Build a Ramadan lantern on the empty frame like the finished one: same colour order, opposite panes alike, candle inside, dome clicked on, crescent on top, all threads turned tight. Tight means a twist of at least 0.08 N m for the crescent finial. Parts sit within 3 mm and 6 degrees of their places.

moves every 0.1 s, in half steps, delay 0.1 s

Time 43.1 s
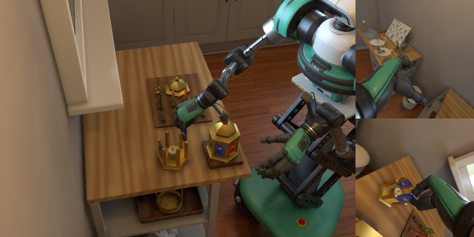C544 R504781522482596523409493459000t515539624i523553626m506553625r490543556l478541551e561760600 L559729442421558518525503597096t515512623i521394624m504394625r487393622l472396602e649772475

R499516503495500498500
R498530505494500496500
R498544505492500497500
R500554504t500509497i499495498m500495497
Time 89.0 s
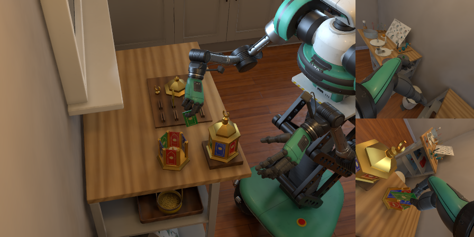C544 R507771528462592487533501406000t515539624i524552626m507553625r490542556l478541551e566764607 L559729442421558518525503597096t515512623i521394624m504394625r487393622l472396602e649772475

R474494433501438493500
R479498437501442493500
R481502443502448495500
R484504455501460497500
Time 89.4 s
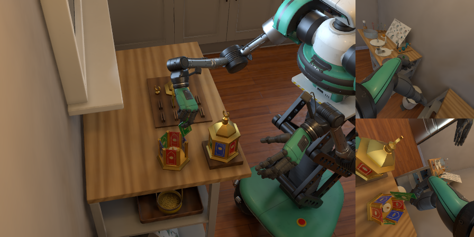C544 R503771514475594476569500428000t515539624i524552626m507553625r490542556l478541551e554752592 L559729442421558518525503597096t515512623i521394624m504394625r487393622l472396602e649772475

R488506466501470497500t502512496i499494499r500501499l500501499
R494506481501482497500
R496506491500490500500
hold
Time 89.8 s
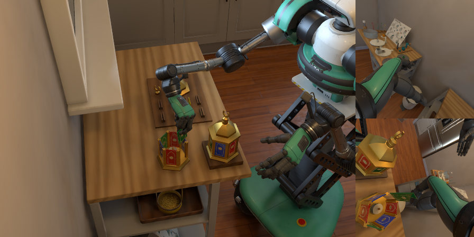C544 R501772509480594473579499439000t515539624i524552626m507553625r490543555l478542551e550745584 L559729442421558518525503597096t515512623i521394624m504394625r487393622l472396602e649772475

hold
hold
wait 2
R500502500498500496500
R500506500495502493500
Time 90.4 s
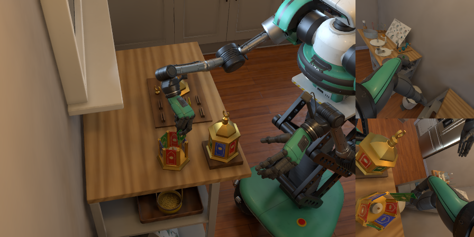C544 R501772509480594473580500440000t515539624i524552626m507553625r490543555l478542551e550745584 L559729442421558518525503597096t515512623i521394624m504394625r487393622l472396602e649772475

R500510500492502490500
R498514501491502489500
R497518497
R496518495
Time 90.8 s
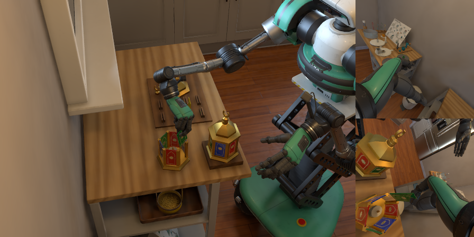C544 R501774508485594468579492439000t515539624i524552626m507553625r490543555l478542551e551746584 L559729442421558518525503597096t515512623i521394624m504394625r487393622l472396602e649772475

R493512494500500500500
R491506495
R492504497
R496506500498500501500
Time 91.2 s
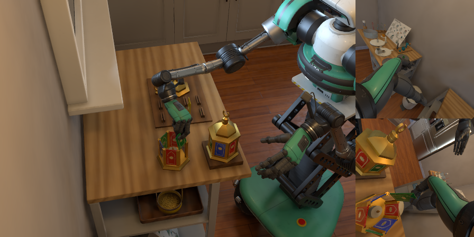C544 R499777507486594468579490439000t515539624i524552626m507553625r490543555l478542551e550744582 L559729442421558518525503597096t515512623i521394624m504394625r487393622l472396602e649772475

R502510504493500505500
R508514510489500509500
R512516514484500513500
R516514517482500514500
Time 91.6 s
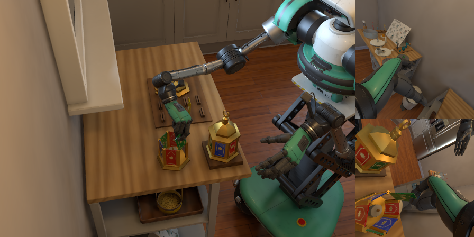C544 R500780508482591463579490439000t515539624i524552626m507553625r490543555l478542551e553750587 L559729442421558519525503597096t515512623i521394624m504394625r487393622l472396602e649772475

R513514516483500511500
R510514513487500510500
hold
hold
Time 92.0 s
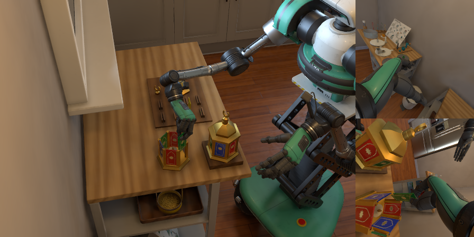C544 R502782511475585453580490440000t515539624i524552626m507553625r490543555l478542551e558757593 L559729442421558519525503597096t515512623i521394624m504394625r487393622l472396602e649772475

hold
hold
R500494500
R500488500
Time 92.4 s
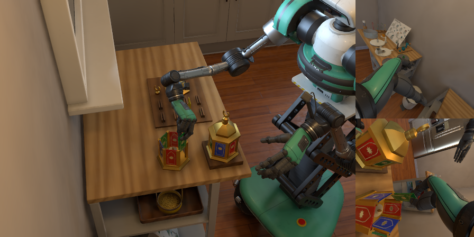C544 R502782511475585453580490440000t515539624i524552626m507553625r490543555l478542551e558757593 L559729442421558518525503597096t515512623i521394624m504394625r487393622l472396602e649772475

R500478500501500497500
R500472500505502496500
R497468499510504492500
R497468497515506489500
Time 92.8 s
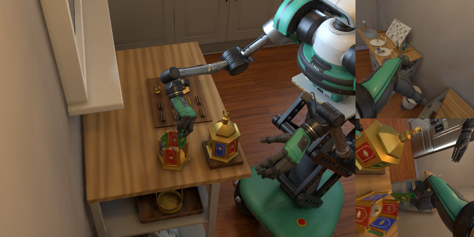C544 R502776511477587456579490439000t515539624i524552626m507553625r490543555l478542551e556754592 L559729442421558518525503597096t515512623i521394624m504394625r487393622l472396602e649772475

R496472495517506489500
R498480494515506489500
R498488496511506491500
R499492498508504494500
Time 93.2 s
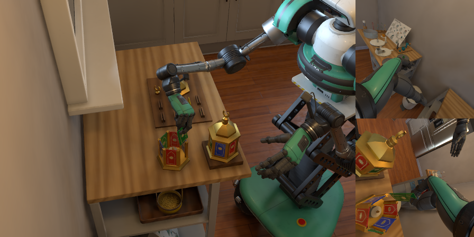C544 R501772510482592466575491435000t515539624i524552626m507553625r490543555l478542551e552749588 L559729442421558518525503597096t515512623i521394624m504394625r487393622l472396602e649772475

hold
hold
hold
R499502498499498498500
R498506494500496496500
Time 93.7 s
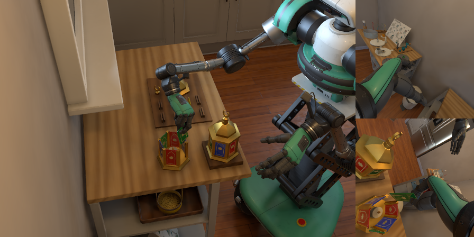C544 R501772510483593468575491434000t515539624i524552626m507553625r490543555l478542551e552749587 L559729442421558518525503597096t515512623i521394624m504394625r487393622l472396602e649772475

R497510493502492495500
R496514491503492497500
R496516491503494497500
R497518493
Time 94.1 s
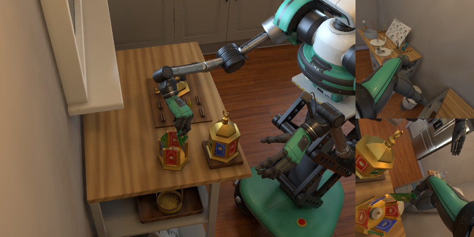C544 R500775508488594469577489438000t515539624i524552626m507553625r490543555l478542551e550745583 L559729442421558518525503597096t515512623i521394624m504394625r487393622l472396602e649772475

R493512494
R491508495
R492504497
R496506500499500503500
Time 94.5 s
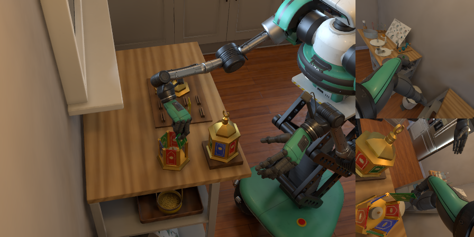C544 R499777507489595469578489438000t515539624i524552626m507553625r490543555l478542551e550743581 L559729442421558518525503597096t515512623i521394624m504394625r487393622l472396602e649772475

R502510504493500505500
R508512508489500509500
R512514514484500513500
R516514517480500515500t503512496i499495498m499494497
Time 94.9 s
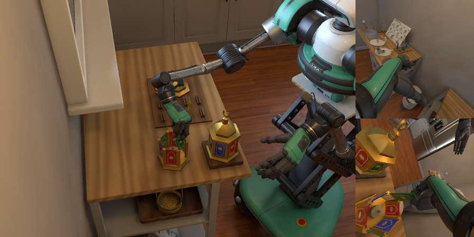C544 R499779508484592464578489439000t515539624i524552626m507553625r490543555l478542551e553749586 L559729442421558519525503597096t515512623i521394624m504394625r487393622l472396602e649772475

R515514515484500513500
R510514513489500509500
R505508507493500505500
hold
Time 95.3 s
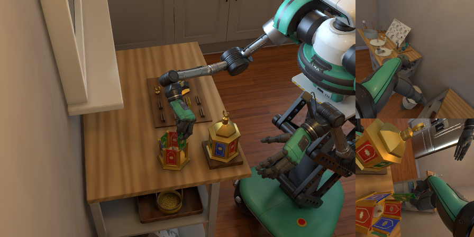C544 R502782510477586455579490440000t515538624i524551626m507552625r490543555l478542551e557756592 L559729442421558519525503597096t515512623i521394624m504394625r487393622l472396602e649772475

hold
hold
R500492500
R500486500
R499478498501500497500
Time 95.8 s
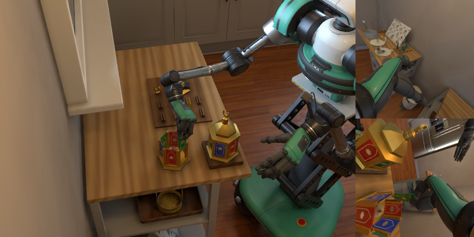C544 R502781511476586454579490440000t515538624i524551626m507552625r490543555l478542551e557756592 L559729442421558518525503597096t515512623i521394624m504394625r487393622l472396602e649772475

R499472498507502495500
R499466498512504493500
R499464498516504491500
R498470496520506490500i499498499m499495498
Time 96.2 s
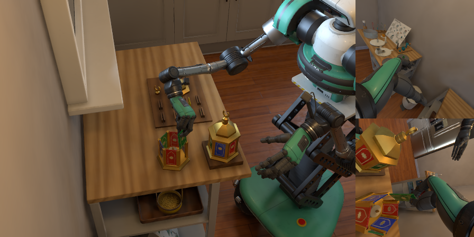C544 R502775510479589460578490438000t515538625i524550626m507552625r490543555l478542551e554752590 L559728442421558518525503597096t515512623i521394624m504394625r487393622l472396602e649772475

R498478496520506490500
R498486496514504492500
R499492498509504496500
R500496500504502498500
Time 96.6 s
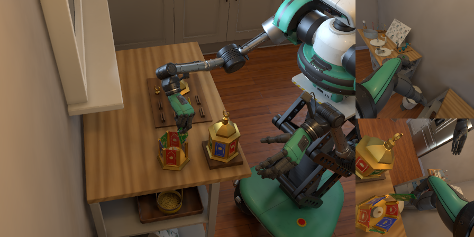C544 R501771510484594471575493434000t515538624i524550626m506553625r490543555l478542551e551747586 L559729442421558518525503597096t515512623i521394624m504394625r487393622l472396602e649772475

hold
R500498500
hold
hold
hold
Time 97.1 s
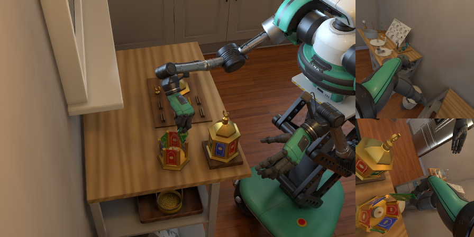C544 R501771510484595472574493434000t515538624i524550626m506553625r490543555l478542551e551747586 L559729442421558518525503597096t515512623i521394624m504394625r487393622l472396602e649772475

R499504498498500501500
R498508496496500502500
R498516494496500502500
R497520493495500504500
R497522493
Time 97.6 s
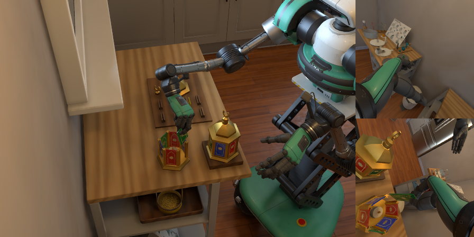C544 R501773509483594470575492434000t515538624i524550626m506553625r490543555l478542551e552748586 L559729442421558518525503597096t515512623i521394624m504394625r487393622l472396602e649772475

R497518493
R495512493
R493508494
R492506497
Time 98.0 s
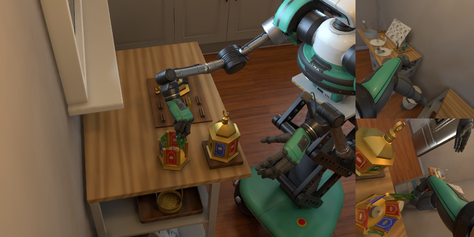C544 R500777508482593469575493434000t515538624i524550626m506553625r490543555l478542551e552748585 L559729442421558518525503597096t515512623i521394624m504394625r487393622l472396602e649772475

R494506500498500501500
R502508504493500505500
R508512508489502509500
R514514514484500513500
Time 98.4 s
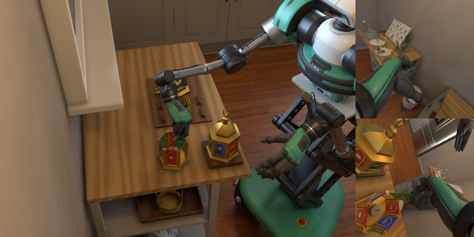C544 R499779507480592466575492434000t515538624i524550626m506553626r490543555l478542551e553751587 L559729442421558518525503597096t515512623i521394624m504394625r487393622l472396602e649772475

R516514517480500515500
R513514516483500511500
R510512513487500510500
R505506507
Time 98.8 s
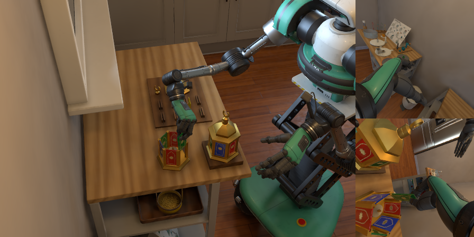C544 R502781510472586457575491435000t515538624i524550626m506553626r490543555l478542551e558757593 L559728442421558519525503597096t515512623i521394624m504394625r487393622l472396602e649772475

hold
hold
R503506501496500502500
R504514505494498502500
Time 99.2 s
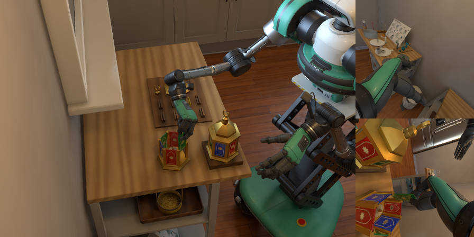C544 R502782511469583453575491435000t515538624i524550626m506553626r490543555l478542551e560760596 L559729442421558518525503597096t515512623i521394624m504394625r487393622l472396602e649772475

R506530508493498505500
R506544508492500506500
R507556506493500505500
R504560505
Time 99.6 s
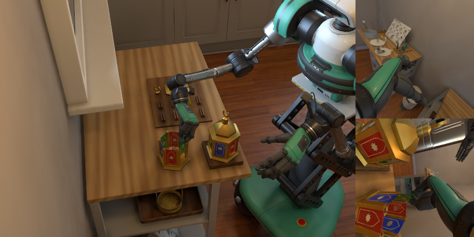C544 R503790512467579449576490436000t515538624i524550626m506553626r490543555l478542551e564763598 L559729442421558518525503597096t515512623i521394624m504394625r487393622l472396602e649772475

R503554503498500501500
R501542502
R501528502
R501516502
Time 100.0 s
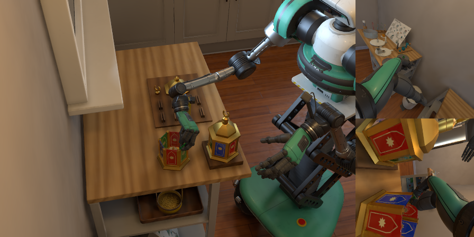C544 R503799512467579448576490436000t514538624i524550626m506553626r490543555l478542551e566765597 L559729442421558518525503597096t515512623i521394624m504394625r487393622l472396602e649772475

hold
hold
hold
Rt502507498i500499500m500497499
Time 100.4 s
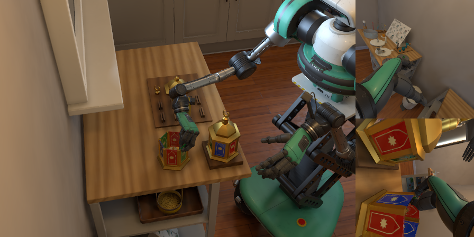C544 R503799512466579448576490436000t514538624i524550626m506553626r490543555l478542551e566765597 L559729442421558518525503597096t515512623i521394624m504394625r487393622l472396602e649772475

Rt501500500i500501500m500499500
Rt500499500m500501500
Rt501498500i500502501m500502500
Rt501499500i500504501m500503500
Rt501498500i500505501m500503500
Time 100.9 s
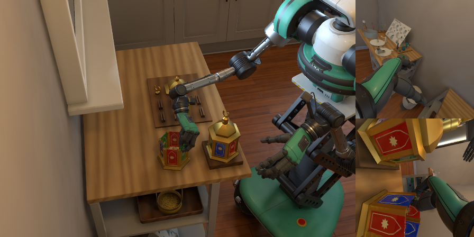C544 R503800512467579448576490436002t514536625i524551626m506554626r490543555l478542551e566765598 L559729442421558518525503597096t515512623i521394624m504394625r487393622l472396602e649772475

Rt501493499i500511499m500508499r500499504l501498503
Rt501494500i501517500l500499503
Rt501497500i501512499r500498507l500499503
Ri500504499r500499504l501497504
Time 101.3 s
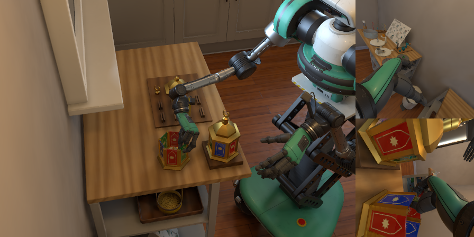C544 R503800512467579448576490436018t515530624i524563626m506562625r490541559l478541553e566765598 L559728442421558518525503597096t515512623i521394624m504394625r487393622l472396602e649772475

R500498500t500501500i500498500l501498504
R500496500r500500502
R500490500r500500502
R500482500r500500502l500500502
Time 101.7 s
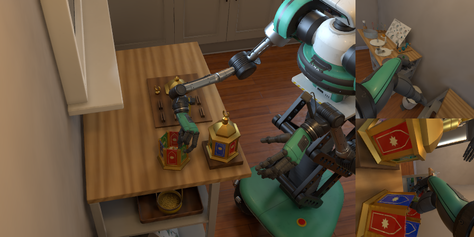C544 R503800512467579448576490436018t515530624i524564626m506563625r490540563l478539557e566765598 L559729442421558518525503597096t515512623i521394624m504394625r487393622l472396602e649772475

R501474502r500500502
R500468504502502499500
R499464513502508499500t500495500i500505500m500506501l501500501
R498462527504516498500t500489500i500511500m500511501
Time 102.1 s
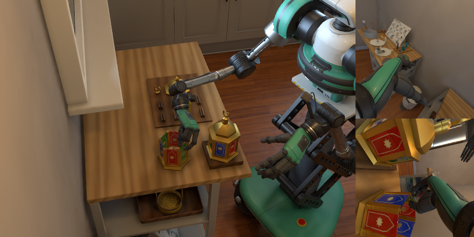C544 R503794513466579449575490435018t515530624i524563626m506563625r490540566l478539559e566764599 L559729442421558518525503597096t515512623i521394624m504394625r487393622l472396602e649772475

R499466544505526496500t500484500i500515500m500516500
R497472562508536492500t500483500i500517500m500517500
R496482580509546490500t500482500i500517500m500517500
R496488595510554487500t500482500i500517500m500517500e546516563
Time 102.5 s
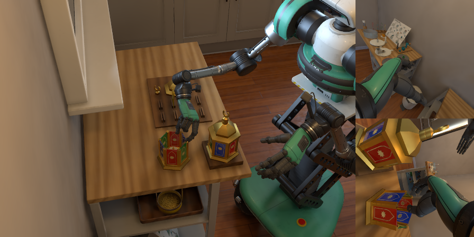C544 R502788524460583461559491420054t515513625i524582626m506582626r490540566l479539560e570767610 L559729442421558519525503597096t515512623i521394624m504394625r487393622l472396602e649772475

R495494604510558487500t500482499i500517499m500517499e549516562
R492496607509560485500t500487499i500513499m500513499e550512557
R492498607507560484500e547508550
R490496606507562484500m500503500e545506542
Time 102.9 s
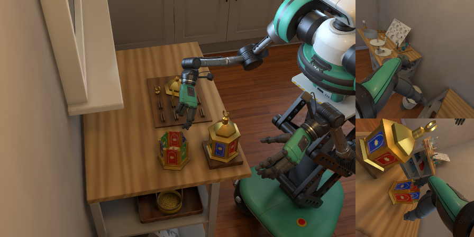C544 R501787546457589483521492403095t515492624i524603625m506602625r490540566l479539560e581770622 L559729442421558519525503597096t515512623i521394624m504394625r487393622l472396602e649772475

R492500607504562483500e544506534
R492502607501562482500e541506526
R490504608499562483500e538506519
R489506609499562483500e535506512
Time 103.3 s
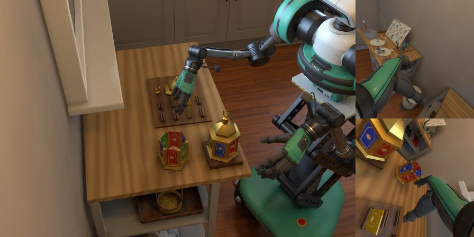C544 R500787569466594502476493403096t515491624i524603625m506603625r490540566l479539560e590771628 L559729442421558519525503597096t515512623i521394624m504394625r487393622l472396602e649772475

R489508609498562484500
R490508608495562483500
R491510610493560483500
R489512610492560486500
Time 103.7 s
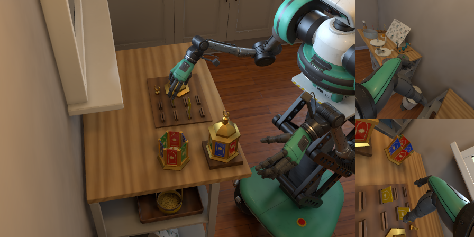C544 R498788590478597510440495420096t515491624i524603625m506603625r490540566l479539560e595772629 L559728442421558519525503597096t515512623i521394624m504394625r487393622l472396602e649772475

R489514610490560487500
R490516608489560489500e512508487
R493520598490556491500
R493524583490548491500
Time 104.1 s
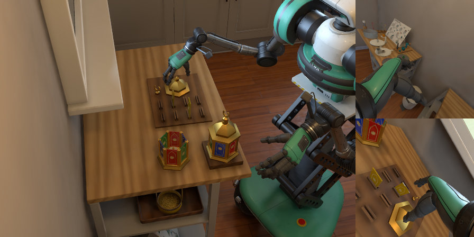C544 R496791615493599507410496457096t515491624i524603625m506603625r490540566l479539560e599773628 L559728442421558518525503597096t515512623i521394624m504394625r487393622l472396602e649772475

R494526565493536494500
R497526545496524495500
R498522527497516497500
R498516512
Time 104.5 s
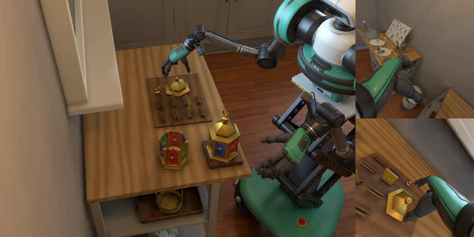C544 R496796627498600503402499479096t515491624i524603625m506603625r490540566l479539560e599773627 L559729442421558518525503597096t515512623i521394624m504394625r487393622l472396602e649772475

R502510504
hold
R500502500
hold
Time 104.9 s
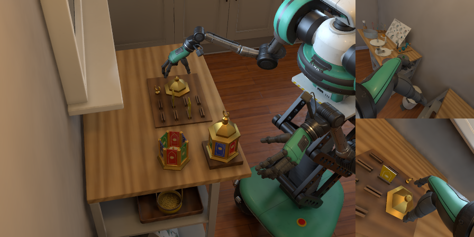C544 R496798629498600502402499482096t515491624i524603625m506603625r490540566l479539560e599774627 L559729442421558518525503597096t515512623i521394624m504394625r487393622l472396602e649772475

hold
hold
R499510498
R499524498498500501500
R498544496496502500500
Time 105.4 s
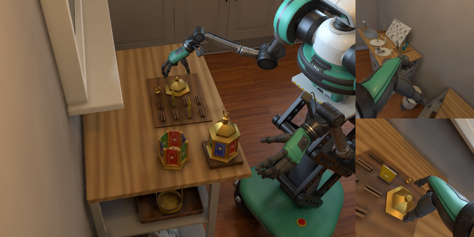C544 R495800629498600502402499482096t515491624i524603625m506603625r490540566l479539560e600774626 L559728442421558518525503597096t515512623i521394624m504394625r487393622l472396602e649772475

R498558496494502500500
R499562498
R500554500t500505500i500498500m500497500
R500536500t500507500i500496500m500495500
